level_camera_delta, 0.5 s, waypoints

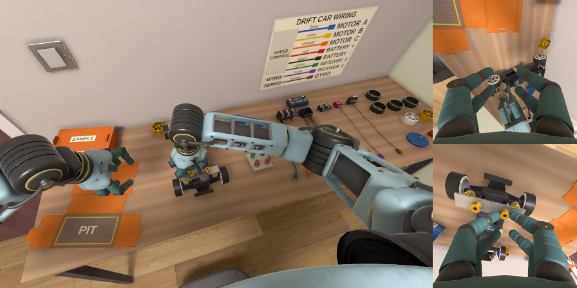R -81 517 306, -10 98 14, -84 -1 -54, 14, tips 19 -15 131, 19 15 131, -19 15 131, -19 -15 131. L -240 453 252, 15 89 43, -4 -43 90, 36, tips 19 26 131, 19 -26 131, -19 -26 131, -19 26 131. Base. Head -17 53. Camera 656, 0 80 60, 100 0 0

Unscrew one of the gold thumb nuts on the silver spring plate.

R506502503500545500498t500501500i500499500m500491500r500509500 L500500500500500500499t500500500i500500500m500500500r500500500 B500500500
